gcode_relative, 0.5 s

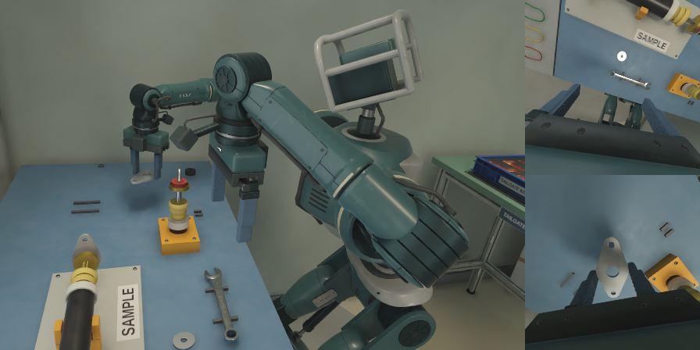R 540 -200 113, 0 0 -100, -91 41 0, 54. L 359 307 285, 1 -1 -100, 26 -96 1, 110. Base. Camera 421 854 603, -17 -89 -41, -98 14 10

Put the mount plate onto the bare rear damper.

T1 G91 G1 X-23.5 Y69.9 Z52.3 A0.0 B0.2 C19.8 S44.4
